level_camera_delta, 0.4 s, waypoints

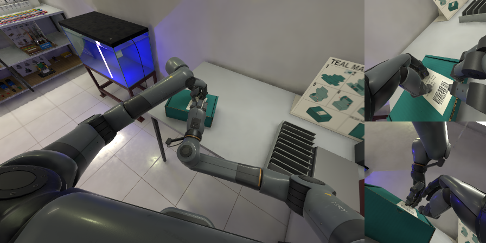R 65 465 425, 23 49 84, 14 -87 47, 24, tips 16 26 123, 25 67 125, 6 67 124, -14 67 121. L 82 497 524, 4 100 -6, -81 0 -59, 24, tips 17 -27 123, 25 -67 125, 6 -67 125, -14 -67 121. Base. Camera 1379, 0 79 61, 100 0 0

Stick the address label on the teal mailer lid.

R584467464477480507510t500494500i500506500m500506500r500506500 L485493482500501500516t500508500i501492500m500491500r499492500 B500500500
